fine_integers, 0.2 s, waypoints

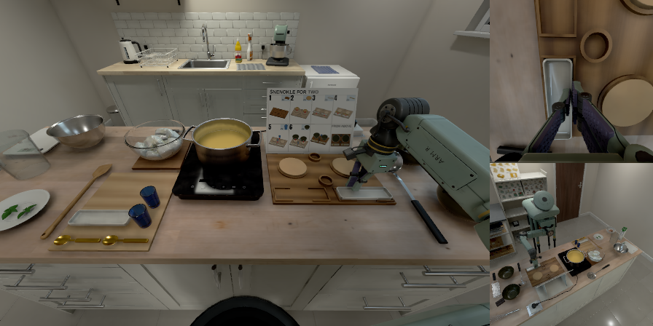R 632 -353 37, 3 2 -100, 100 0 3, 2. Base. Head 0 40. Camera 241 0 458, 77 0 -64, 0 -100 0
63169,-35334,3704,22169,22156,470,242,0,0,0,-12,6998

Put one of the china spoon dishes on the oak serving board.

63152,-35517,3699,22121,22104,567,2000,13,-1,1,28,6983
